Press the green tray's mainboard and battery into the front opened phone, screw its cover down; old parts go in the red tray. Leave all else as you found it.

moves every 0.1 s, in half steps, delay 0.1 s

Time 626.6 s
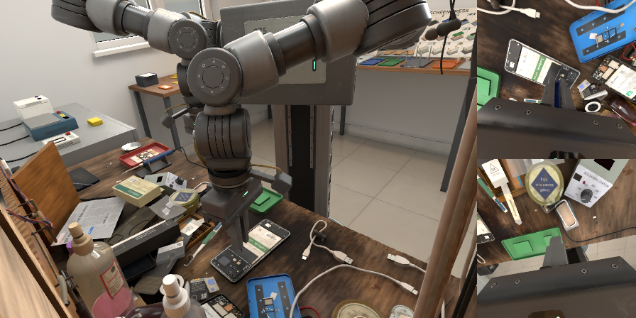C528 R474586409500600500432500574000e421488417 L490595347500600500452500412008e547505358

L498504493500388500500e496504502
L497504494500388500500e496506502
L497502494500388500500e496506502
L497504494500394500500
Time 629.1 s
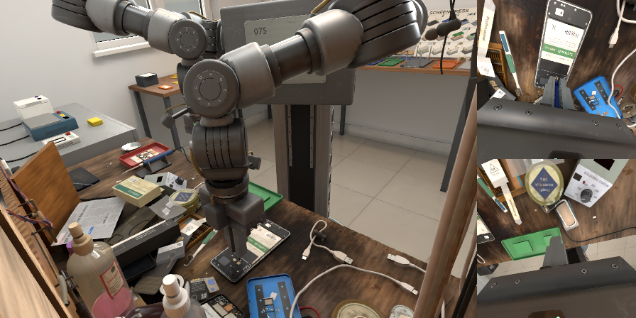C528 R474586409500600500432500574000e421488417 L489598345500600500570500428008e546510358

L500504500500528500500
L500504500500558500500e495482506
L500504500500590500500
L500504500500610500500
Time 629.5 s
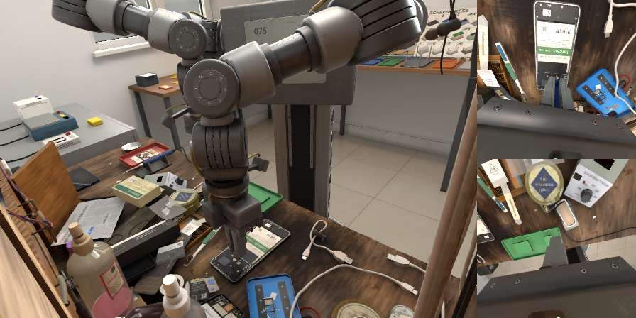C528 R474586409500600500432500574000e421488417 L489598345500600500551500414008e545508359

L500504500500614500500
L500504500499612501500e495472509
L500504500499612501500
L500504500500614500500e492484509
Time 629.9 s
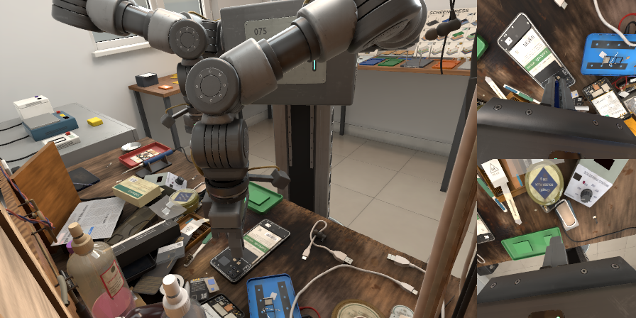C528 R474586409500600500432500574000e421488417 L489598345499600500466500406008e544501361

L500504500499612499500e496496504
L500504500500610500500e499498501
L501504501500612500500e501502499
L501504501500614500500e501502499
